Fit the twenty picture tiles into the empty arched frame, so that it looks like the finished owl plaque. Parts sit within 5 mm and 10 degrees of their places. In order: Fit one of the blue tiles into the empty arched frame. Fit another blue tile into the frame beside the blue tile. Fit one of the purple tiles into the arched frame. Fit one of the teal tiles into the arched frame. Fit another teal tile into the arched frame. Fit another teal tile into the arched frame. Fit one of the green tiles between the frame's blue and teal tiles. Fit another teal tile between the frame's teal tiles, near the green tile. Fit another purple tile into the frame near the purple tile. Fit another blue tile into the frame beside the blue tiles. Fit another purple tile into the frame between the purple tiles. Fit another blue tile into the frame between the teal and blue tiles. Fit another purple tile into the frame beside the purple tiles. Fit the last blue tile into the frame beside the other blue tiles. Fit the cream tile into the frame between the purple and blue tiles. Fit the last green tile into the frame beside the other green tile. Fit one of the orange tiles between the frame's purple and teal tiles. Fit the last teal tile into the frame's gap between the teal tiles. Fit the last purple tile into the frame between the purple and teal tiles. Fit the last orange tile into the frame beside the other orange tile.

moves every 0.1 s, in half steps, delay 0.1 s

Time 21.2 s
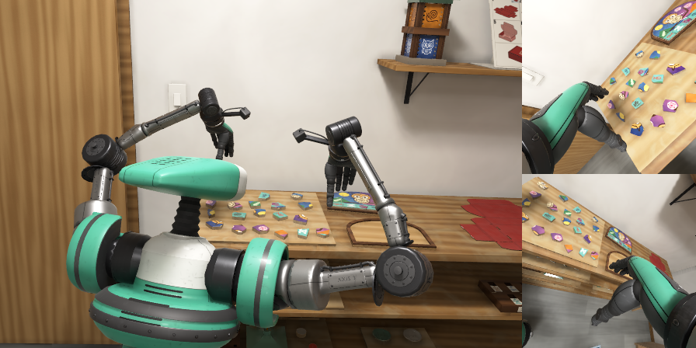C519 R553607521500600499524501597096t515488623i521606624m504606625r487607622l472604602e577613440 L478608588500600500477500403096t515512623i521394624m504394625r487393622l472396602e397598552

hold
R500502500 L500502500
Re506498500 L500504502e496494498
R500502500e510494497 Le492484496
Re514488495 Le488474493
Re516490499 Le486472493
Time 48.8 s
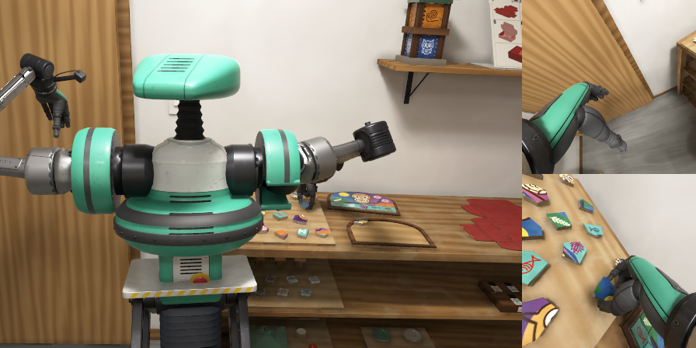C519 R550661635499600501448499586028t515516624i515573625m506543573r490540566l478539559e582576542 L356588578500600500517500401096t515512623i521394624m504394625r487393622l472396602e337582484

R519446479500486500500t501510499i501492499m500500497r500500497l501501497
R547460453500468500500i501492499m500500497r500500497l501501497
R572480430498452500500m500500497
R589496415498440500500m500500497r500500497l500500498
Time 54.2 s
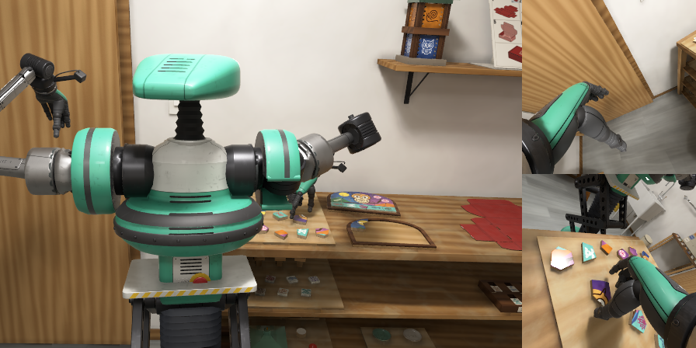C519 R544657604498600498428497431054t515500625i515593626m506544574r490540566l478539560e573573553 L356587578500600500517500401096t515512623i521394624m504394625r487393622l472396602e337583484

hold
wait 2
R500516500t500504500i500497500
R500532500502498500500t500510500i500491500
R500528500t500510500i500490500
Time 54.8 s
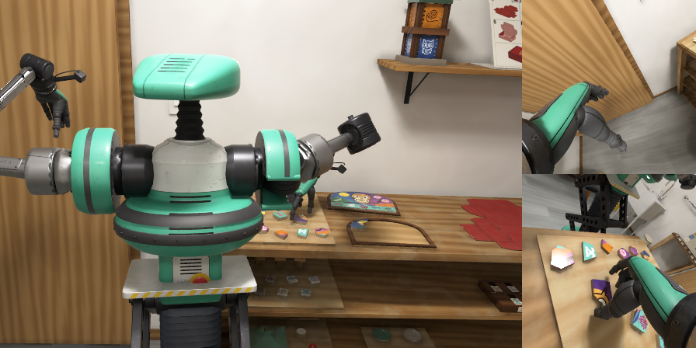C519 R544659604498600498428497431051t515502625i515592626m506544574r490540566l478539560e573574553 L356587578500600500517500401096t515512623i521394624m504394625r487393622l472396602e337583484

R500512500t500510500i500491500
R500502500t500509500i500491500
Rt500509500i500490500
Rt500509500i500494500
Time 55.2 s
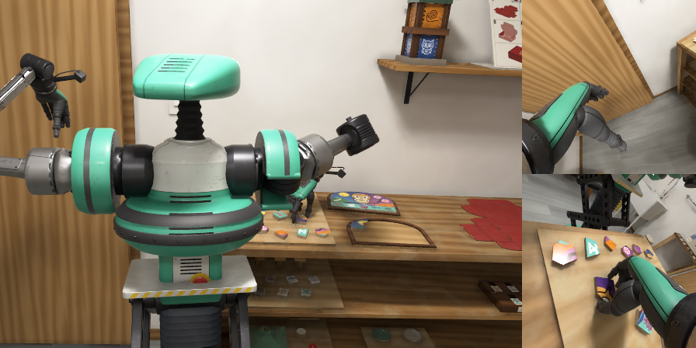C519 R544662604498600499428498430032t515514625i515579626m506544574r490540566l478539560e573575554 L356587578500600500517500401096t515512623i521394624m504394625r487393622l472396602e337583484

R500496500t500498499i500497499
R500484500t501502499i501493499r500500499l500500499
R502468500500502500500t501506499i501489498m500500497r500500497l501500497
R508452500498510500500t501509499i501492499
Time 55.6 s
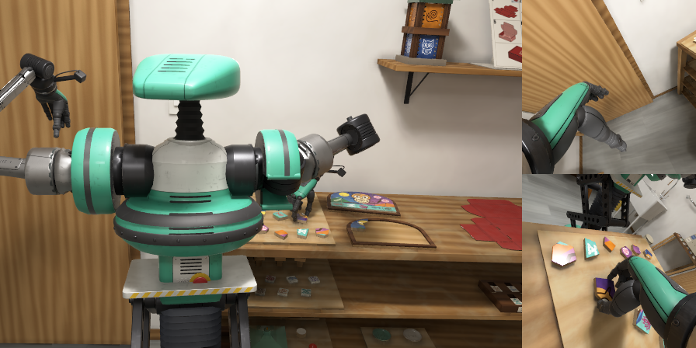C519 R544660604498600499428498431030t515514624i515575625m506544574r490540566l478539559e573575554 L356588578500600500517500401096t515512623i521394624m504394625r487393622l472396602e337583484

R518446499498520500500t500511499i500491499m500500497r500500497l501501497
R542460500500544500500m500500497r500500497l501501497
R564480500500566498500t500510499i501491499m500500497r500500497
R578494500500580498500m500500497r500500497l500500498
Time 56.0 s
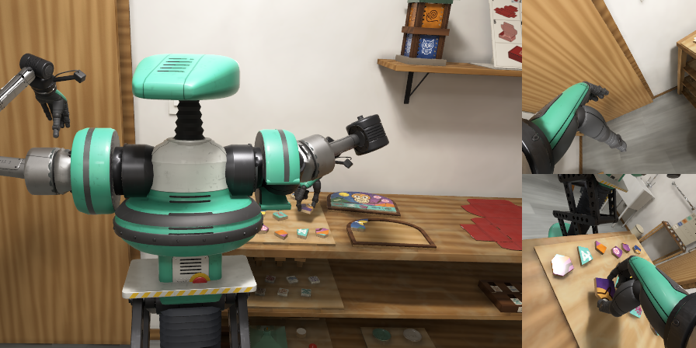C519 R549651604498600499415498448029t515516624i514575626m506544569r490540561l479540555e578573547 L356588578500600500517500401096t515512623i521394624m504394625r487393622l472396602e337583484

R582498499500584498500m500500497r500500497l500500498
R582500499500586500500
R580500501500586500500m500500497r500501498l500501498
R578500502500586500500
